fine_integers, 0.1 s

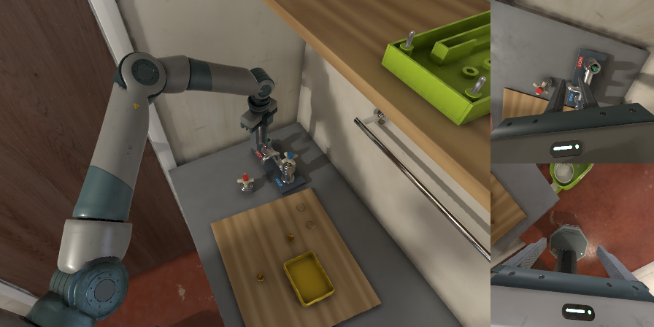R 362 3 328, 0 0 -100, 0 -100 0, 128. L 182 869 137, 0 -1 -100, 34 94 -1, 32. Camera 431 201 956, -26 55 -79, 93 36 -5
36228,301,32761,31397,-8,-33,12800,18181,86935,13729,-5483,-30915,114,3226

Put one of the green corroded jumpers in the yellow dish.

36219,244,32764,31404,-31,-41,12800,18645,91931,13843,-5468,-30882,-38,3226
